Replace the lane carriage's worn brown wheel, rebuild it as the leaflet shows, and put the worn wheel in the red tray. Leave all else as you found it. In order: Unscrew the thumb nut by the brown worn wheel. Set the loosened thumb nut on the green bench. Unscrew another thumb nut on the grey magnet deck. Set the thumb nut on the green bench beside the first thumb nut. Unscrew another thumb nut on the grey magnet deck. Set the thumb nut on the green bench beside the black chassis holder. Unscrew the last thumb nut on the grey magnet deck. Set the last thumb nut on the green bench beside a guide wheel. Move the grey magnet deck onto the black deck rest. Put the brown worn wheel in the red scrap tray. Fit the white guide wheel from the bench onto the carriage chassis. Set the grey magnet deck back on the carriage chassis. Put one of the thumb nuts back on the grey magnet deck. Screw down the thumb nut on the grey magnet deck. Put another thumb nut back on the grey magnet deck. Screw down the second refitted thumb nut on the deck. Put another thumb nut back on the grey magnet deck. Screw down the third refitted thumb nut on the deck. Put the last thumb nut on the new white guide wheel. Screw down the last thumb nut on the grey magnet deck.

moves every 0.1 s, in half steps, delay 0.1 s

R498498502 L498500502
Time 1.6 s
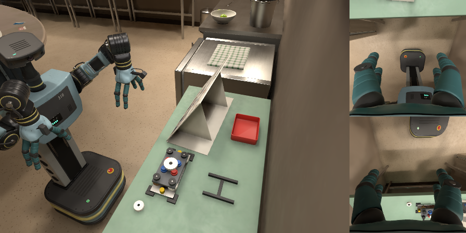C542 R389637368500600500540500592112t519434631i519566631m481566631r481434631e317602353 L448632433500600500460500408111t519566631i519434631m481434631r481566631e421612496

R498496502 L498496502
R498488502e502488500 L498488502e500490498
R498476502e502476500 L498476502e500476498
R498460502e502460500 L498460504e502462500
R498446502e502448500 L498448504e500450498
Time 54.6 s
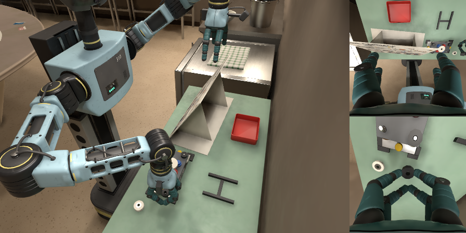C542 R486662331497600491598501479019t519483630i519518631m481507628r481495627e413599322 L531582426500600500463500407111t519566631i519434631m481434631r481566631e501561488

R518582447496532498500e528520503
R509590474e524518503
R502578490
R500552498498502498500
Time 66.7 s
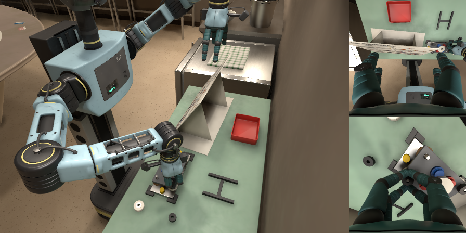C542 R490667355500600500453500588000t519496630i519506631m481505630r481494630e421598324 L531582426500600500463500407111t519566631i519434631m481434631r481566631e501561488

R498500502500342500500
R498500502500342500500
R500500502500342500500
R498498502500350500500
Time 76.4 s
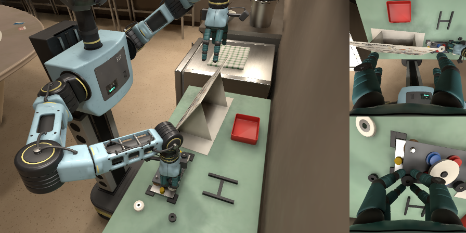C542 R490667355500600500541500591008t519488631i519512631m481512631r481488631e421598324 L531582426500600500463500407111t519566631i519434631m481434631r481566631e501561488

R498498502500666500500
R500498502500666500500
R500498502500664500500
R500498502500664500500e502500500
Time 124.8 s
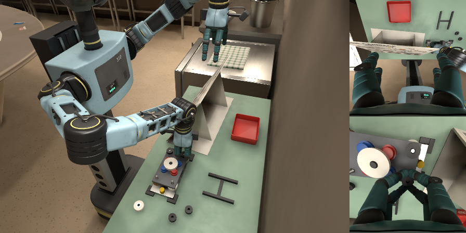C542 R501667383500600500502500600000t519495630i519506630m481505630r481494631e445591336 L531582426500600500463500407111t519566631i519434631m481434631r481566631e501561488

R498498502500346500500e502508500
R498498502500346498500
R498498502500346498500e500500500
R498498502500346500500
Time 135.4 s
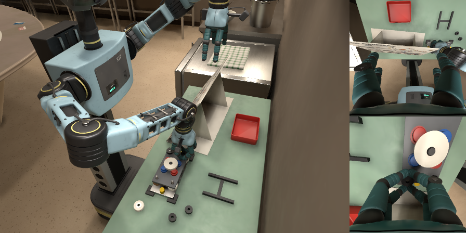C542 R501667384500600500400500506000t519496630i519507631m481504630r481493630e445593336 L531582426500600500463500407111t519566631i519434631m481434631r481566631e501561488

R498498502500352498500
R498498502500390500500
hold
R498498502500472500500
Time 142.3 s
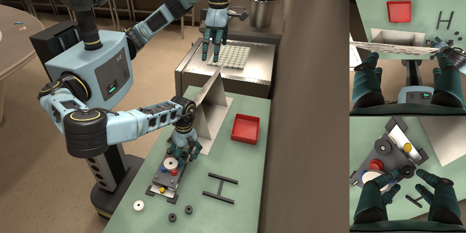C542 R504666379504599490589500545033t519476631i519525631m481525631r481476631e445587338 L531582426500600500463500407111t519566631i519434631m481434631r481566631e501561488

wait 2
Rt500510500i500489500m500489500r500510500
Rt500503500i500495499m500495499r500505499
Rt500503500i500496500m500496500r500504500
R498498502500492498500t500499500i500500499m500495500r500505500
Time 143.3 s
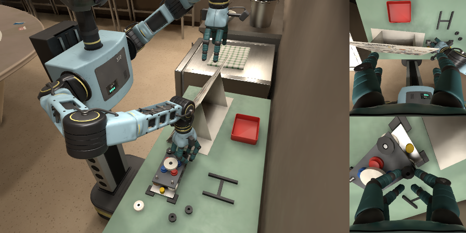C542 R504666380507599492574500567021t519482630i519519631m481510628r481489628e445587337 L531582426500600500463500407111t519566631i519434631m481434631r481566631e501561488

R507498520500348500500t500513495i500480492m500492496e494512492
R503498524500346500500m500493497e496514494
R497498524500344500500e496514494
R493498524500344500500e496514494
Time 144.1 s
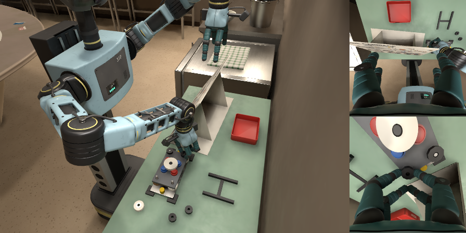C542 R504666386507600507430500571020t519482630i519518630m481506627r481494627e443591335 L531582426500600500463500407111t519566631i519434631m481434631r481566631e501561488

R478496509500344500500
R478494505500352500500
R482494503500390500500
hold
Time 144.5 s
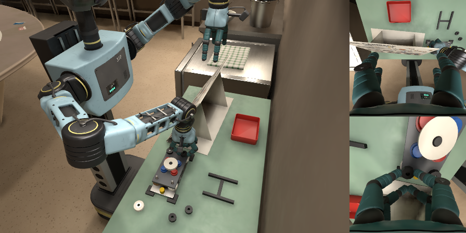C542 R501665388500599510400500498020t519482630i519518631m481506627r481494627e444593335 L531582426500600500463500407111t519566631i519434631m481434631r481566631e501561488

hold
hold
hold
hold
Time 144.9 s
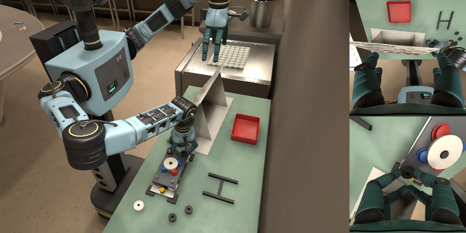C542 R500665388498599510402500479020t519482630i519518631m481506627r481494627e444594335 L531582426500600500463500407111t519566631i519434631m481434631r481566631e501561488

R498484502e500486502
R500470500500506500500
R512466494500542500500
R526472489500584500500
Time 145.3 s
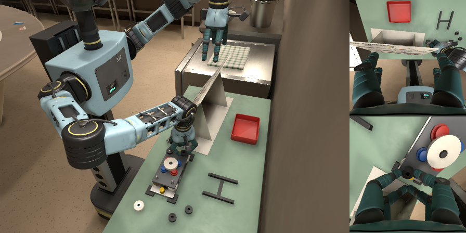C542 R501663388498599510402500481020t519482630i519518631m481506627r481494627e443592335 L531582426500600500463500407111t519566631i519434631m481434631r481566631e501561488

R539482481500618500500e502488504
R547490476500636500500e504484506
R547496470500642500500e508488508
R545498466500646498500e508488508
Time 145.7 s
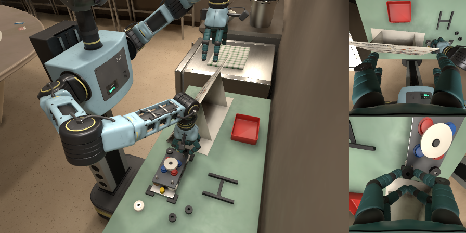C542 R507660385504599509408500539020t519482630i519518631m481506627r481494627e444590336 L531582426500600500463500407111t519566631i519434631m481434631r481566631e501561488

R541498463500646498500e510488510
R539500461500646498500e510490510
R535512459500646500500e514496512
R531530461500638500500e517502515
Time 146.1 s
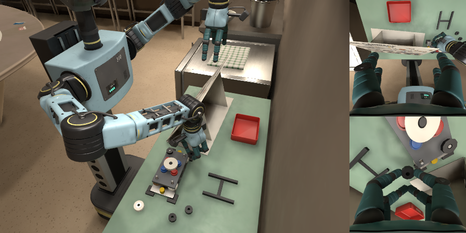C542 R513660379509599504461500592020t519482630i519518631m481506627r481494627e445588337 L531582426500600500463500407111t519566631i519434631m481434631r481566631e501561488

R521560469500608500500
R513584480498570498500
R504588490498536498500
R500576498
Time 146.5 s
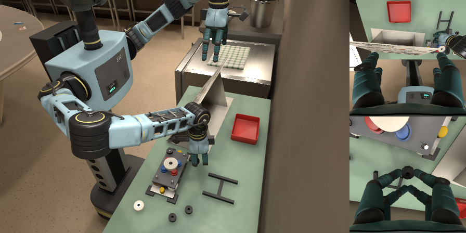C542 R517669374510600498515500599020t519482630i519518631m481506627r481494627e448592339 L531582426500600500463500407111t519566631i519434631m481434631r481566631e501561488

R498550500500506498500
hold
hold
hold
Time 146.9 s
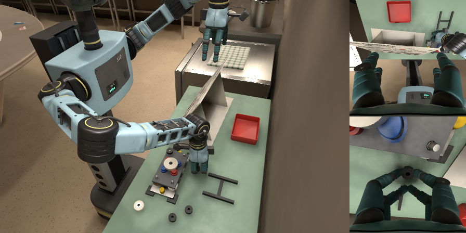C542 R517677373510599498520500598020t519482630i519518631m481506627r481494627e449595339 L531582426500600500463500407111t519566631i519434631m481434631r481566631e501561488

hold
hold
Rt500506499i501490497m500497499r500503499
R498496502t500499500i500499500m500499500r500499500
Rt500498500i500502500m500502500r500498500
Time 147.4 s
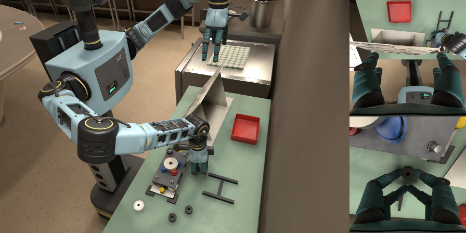C542 R517678374511599498520500598022t519481631i519519631m481506627r481493627e449595339 L531582426500600500463500407111t519566631i519434631m481434631r481566631e501561488

R498488502t500496500i500504500m500504500r500496500
R498460502t500495500i500506500m500511502r500490502
R494428504500494500500t500494500m500513503r500488503e488466496
R469412521500472500500t499498500i500502500m500512503r500488503e476458487
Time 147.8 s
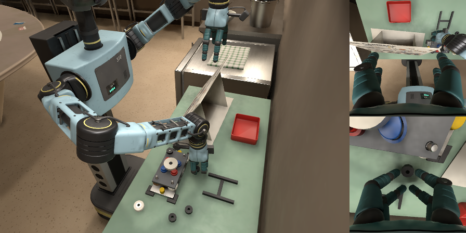C542 R517673374511599498519500598032t519476631i519524631m481514628r481485628e448593339 L531582426500600500463500407111t519566631i519434631m481434631r481566631e501561488

R438416542500444500500m500509502r500491502e467458481
R406442565500414502500e457470472
R383468580500394502500m500504501e459484473
R377494582500390502500r500498501e465492477
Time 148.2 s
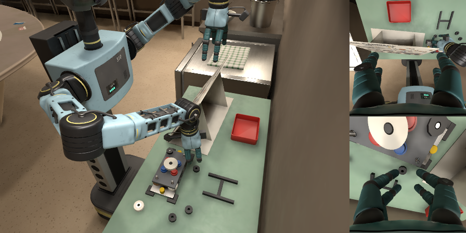C542 R506663382511599502483500599033t518475631i519525631m481523630r481477630e442587335 L530582426500600500463500407111t519566631i519434631m481434631r481566631e501561488

R383512576500398502500
R416524553500426502500
R449530532
R477524515
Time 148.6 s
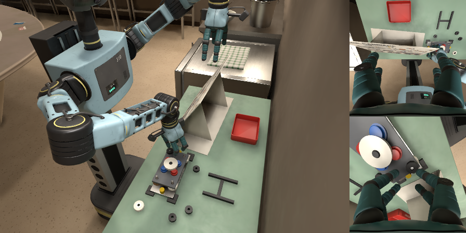C542 R492665391509599506443501582033t518476631i519525631m481524631r481476631e439587333 L530582426500600500463500407111t519566631i519434631m481434631r481566631e501561488

hold
hold
R496502502
hold
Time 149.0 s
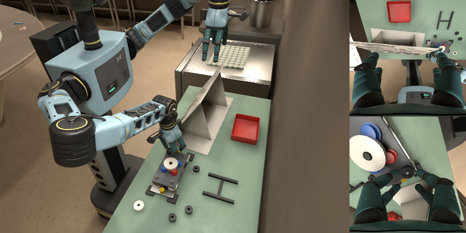C542 R491667392508599506440500580033t518476631i519525631m481524631r481476631e439588333 L531582426500600500463500407111t519566631i519434631m481434631r481566631e501561488

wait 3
R500498500t500510500i500489500m500490500r500510500
Rt500507498i500487496m500488496r500513496
R500498500t500503500i500496500m500496500r500504500
Rt500498500m500496500r500504500
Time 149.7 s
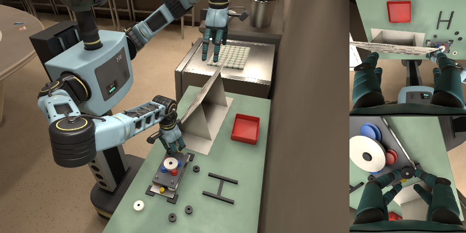C542 R491667392508599506440500580022t518480630i519518631m481516630r481484630e439588333 L531582426500600500463500407111t519566631i519434631m481434631r481566631e501561488

R498498500500496500500t500512497i500482494m500485495r500515495
R498498502500490500500t500525489i500464480m500467481r500533481
R498500502500478500500t500533481i500454465m500459468r500541467
R496500504500462500500t500531482i500455466m500469475r500531474
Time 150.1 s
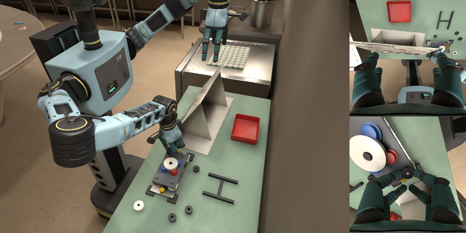C542 R491667392508599507438500579019t518482630i519517631m481505626r481495627e439589333 L531582426500600500463500407111t519566631i519434631m481434631r481566631e501561488

R492498506500444498500t500530483i500455467m500470476r500531475
R490498508498424498500t500529485i500456469m500471478r500530477
R484498509498396498500t500528485e502506500
R480498507498372500500r500529478e504502502
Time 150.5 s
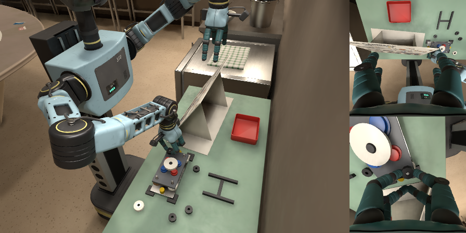C542 R490667392506599509418500557018t519483629i519517631m481505626r481495626e439590332 L531582426500600500463500407111t519566631i519434631m481434631r481566631e501561488

R478498505500354500500i500457470e504504502
R476498501500346500500m500472479e504504502
R476498497500342500500e504508500
R478498493500350500500e506508502
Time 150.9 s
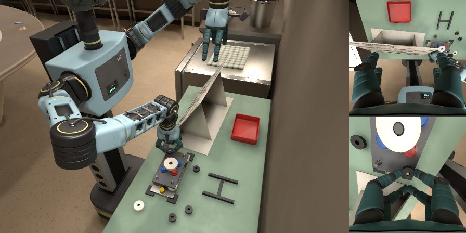C542 R487667393498599510401500486018t519483629i519517631m481505626r481495626e439590333 L531582427500600500463500407111t519566631i519434631m481434631r481566631e501561488

R482498493500388500500e504508500
Re502502500
hold
hold
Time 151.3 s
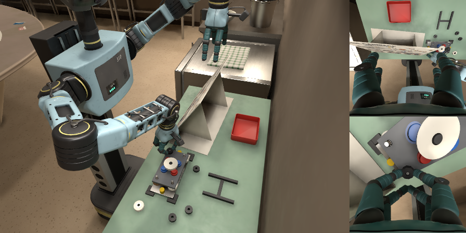C542 R485667392493599508424500434018t519483629i519517631m481505626r481495626e440591333 L531582426500600500463500407111t519566631i519434631m481434631r481566631e501561488

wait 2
Rt500521490i500465480m500478485r500522485
R498496500t500508497i500487495m500492496r500508496
R498494500t500499500i500501500m500501500r500499500
R498492502500506498500t500497500i500503500m500503500r500497500
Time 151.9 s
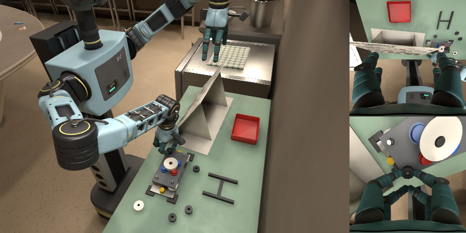C542 R484667392493599508426500433020t519482630i519518631m481506626r481495627e440591333 L531582426500600500463500407111t519566631i519434631m481434631r481566631e501561488

R502482504496538496500t500497500i500504500m500504500r500496500
R506472508494570496500
R508474508494568496500
R506482506496546498500m500507502r500492502
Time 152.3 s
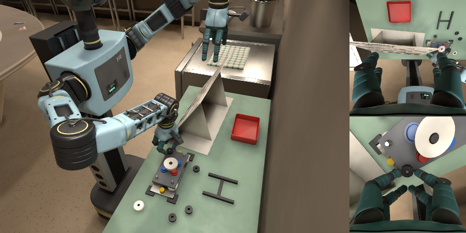C542 R485664393496600507414500449027t519479630i519521631m481509627r481491627e439589333 L530582426500600500463500407111t519566631i519434631m481434631r481566631e501561488

Rt500500501i500501500m500510503r500490503
Rt500499501i500501500m500511503r500489503
Rm500508503
Rm500505502r500495501
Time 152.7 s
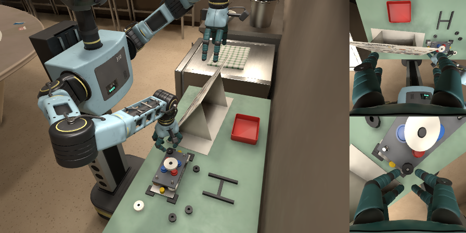C542 R486663393497600506408500462028t519478631i519522631m481519629r481481630e439589333 L531582426500600500463500407111t519566631i519434631m481434631r481566631e501561488

R498500500500508500500t500505500i500494500m500497501r500503501
R500500496496548500500t500503500i500495499m500496500r500503500e496492498
R502500490494596498500t500514495i500479492m500479492r500520493
R505500484492634500500t500504500i500496500m500496500r500504500e496482502
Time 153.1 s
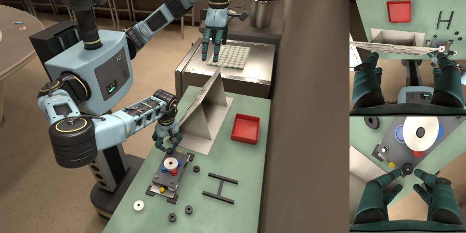C542 R486663393498600506404500472021t519481631i519518631m481518631r481482630e439588333 L531582426500600500463500407111t519566631i519434631m481434631r481566631e501561488

R505500484492652500500t500503501i500498501m500498501r500502501e500480506
R505502484492660502500t500499503i500503504m500503504r500497504
R505500486492662504500t500502499i500496499m500496499r500504499
R504500490496664504500t499516492i500476488m500476488r500524488e506490506
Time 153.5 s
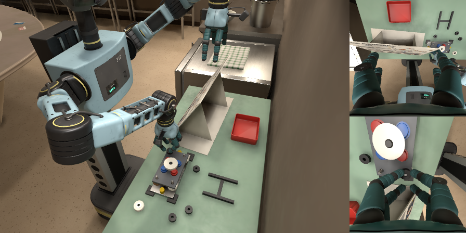C542 R487663390501600502412500548011t519486631i519513631m481512631r481487631e439586333 L530582426500600500463500407111t519566631i519434631m481434631r481566631e501561488

R502500494498664502500t499506498i500492497m500492497r500508497e506490506
R500500498500664502500t500511496i500485492m500484492r500516492
R498500500500666500500t500498502i500501502m500500501r500500501
R498500502500666500500t500496503i500508504m500507503r500494503e504490506
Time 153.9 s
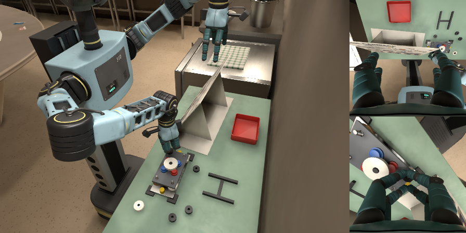C542 R487663389500600500480500598000t519493628i519504627m481505628r481494628e439584334 L531582426500600500463500407111t519566631i519434631m481434631r481566631e501561488

R498500502500666500500
R498500502500664500500t500497501m500505502e504486508
R498502502502664500500
R498508502500664500500i500501500e504492504
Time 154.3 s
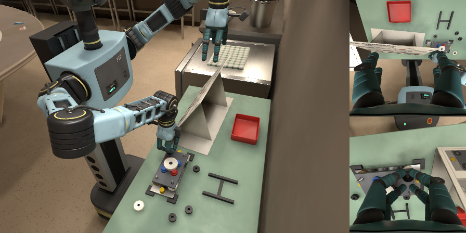C542 R487664389500600500563500578007t518488631i519511631m481512631r481489631e440583335 L531582426500600500463500407111t519566631i519434631m481434631r481566631e501561488

R498512502500666500500e506492506
R500516500500666500500e508492508
R500516500500658500500e508492508
R498512500500616498500e504496504
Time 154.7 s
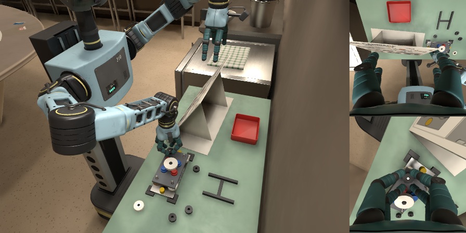C542 R487666389500600500600500502008t518488631i519512631m481512631r481488631e441581336 L531582426500600500463500407111t519566631i519434631m481434631r481566631e501561488

R498506502500570498500
R498502502
hold
hold
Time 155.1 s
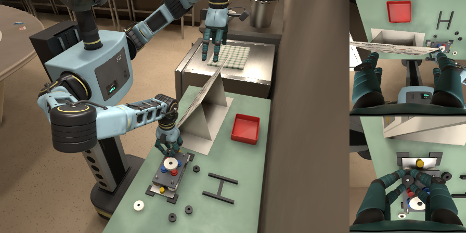C542 R487667389500600500593500463008t518488631i519512631m481512631r481488631e441581336 L531582426500600500463500407111t519566631i519434631m481434631r481566631e501561488

hold
R498500502500488500500t500504500i500495500m500495500r500505500
R498500502500470500500
R498500502500430500500t500504500m500494500r500505500
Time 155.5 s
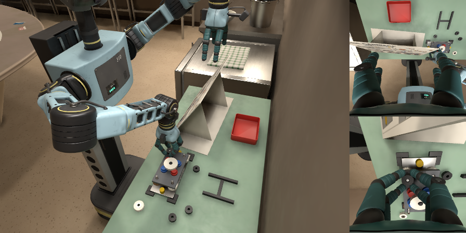C542 R487667389500600500593500464005t518489631i519510631m481510631r481490631e441581336 L531582426500600500463500407111t519566631i519434631m481434631r481566631e501561488

R498498500500392500500t500504500i500495500m500495500r500505500e500512496
R498498500500364500500t500504500
R498498500500350500500t500503499i500493497m500493497r500507497e500508498
R498500502500344500500t500507495i500486492m500486492r500514492
